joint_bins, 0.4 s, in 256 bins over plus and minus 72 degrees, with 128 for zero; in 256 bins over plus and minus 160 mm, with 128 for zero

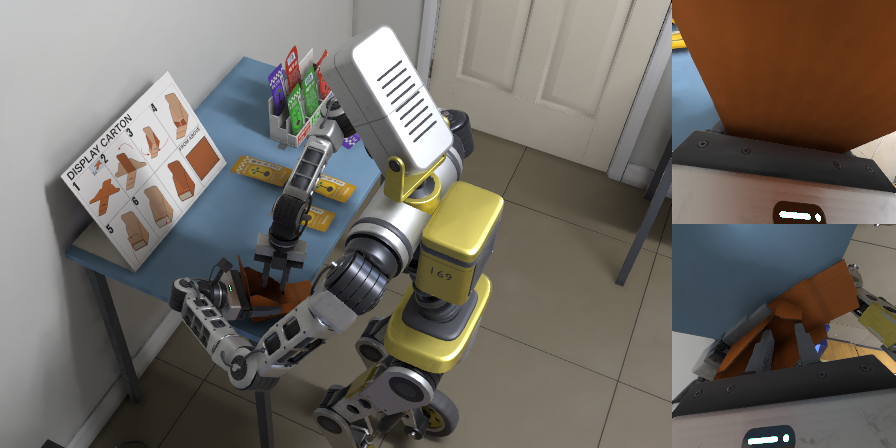R joints 72 12 -100 107 -118 67 -15, 324 74 820, 6 27 -96, -91 -39 -17, 31. L joints 31 28 -45 72 -74 101 -106, 324 93 798, -64 -67 -38, -73 69 0, 83. Torso joints 411. Base. Camera -318 1042 2363, 29 -59 -76, -88 -47 2

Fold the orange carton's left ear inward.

115 122 133 137 114 142 192 71 128 128 128 128 128 128 128 187 128 128 128 128
